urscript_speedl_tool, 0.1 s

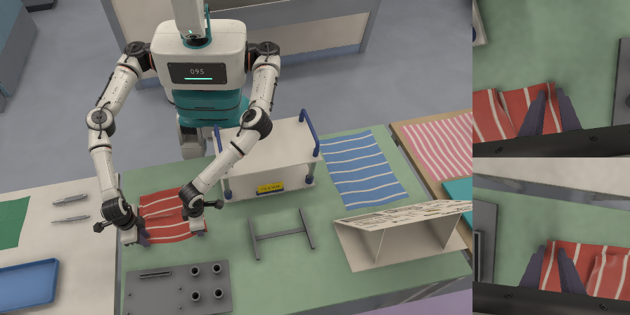R -392 1127 446, 10 100 2, -18 0 98, 26. L -194 1128 481, -4 100 0, 18 0 -98, 23. Base. Camera 1142, -4 81 58, 100 5 0

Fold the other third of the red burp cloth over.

speedl(in_tool([0.000, 0.021, 0.000, 0.00, 0.00, 0.00]), a=5) # right
rq_move(240) # right
speedl(in_tool([-0.001, -0.021, 0.005, 0.00, 0.00, 0.00]), a=5) # left
rq_move(242) # left
set_base([0.000, 0.000, 0.00])
